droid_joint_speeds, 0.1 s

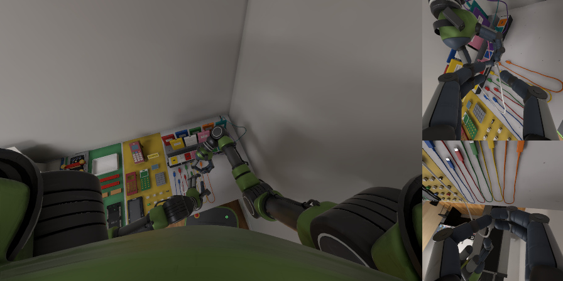R joints -26 11 76 63 -103 117, 337 64 133, -60 9 -80, 22 -94 -27, 1, tips 0 -10 129, 12 6 129, -12 10 132. L joints -61 -44 132 -4 -57 82, 278 70 188, 82 -9 -57, -52 -55 -66, 25, tips 0 21 145, 12 -21 147, -12 -21 147. Torso joints 816. Base. Head 3 62. Camera 97 5 953, 47 2 -88, 5 -100 0

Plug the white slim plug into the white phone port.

[-0.02, 0.03, -0.04, 0.10, -0.02, 0.21, 1.00, 0.000, 0.000, 0.000, 0.000, 0.000, 0.000, 0.000, 0.000, 0.000, 0.00, 0.00, 0.00, 0.00, 0.00, 0.00, 0.80, 0.000, 0.000, 0.000, 0.000, 0.000, 0.000, 0.000, 0.000, 0.000, 0.000, 0.000, 0.000, 0.00, 0.00, 0.00]
